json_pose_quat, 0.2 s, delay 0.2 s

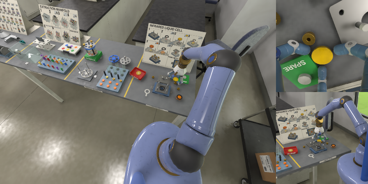R 608 -33 2, -1 1 -100, 90 44 -1, 48, tips 0 -32 133, 28 16 133, -27 16 132. Base. Camera 8 164 701, 52 10 -85, 18 -98 0
{"arm": {"position": [0.608, -0.033, 0.002], "rotation": [0.007, -0.528, -0.849, -0.001], "gripper": 0.048, "thumb": [0.000, -0.032, 0.133], "index": [0.028, 0.016, 0.133], "middle": [-0.027, 0.016, 0.132]}, "base": [0.000, 0.000, 0.000]}

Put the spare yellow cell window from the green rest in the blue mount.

{"arm": {"position": [0.608, -0.033, 0.001], "gripper": 0.039, "thumb": [0.000, -0.028, 0.132], "index": [0.024, 0.014, 0.133], "middle": [-0.024, 0.014, 0.132]}}
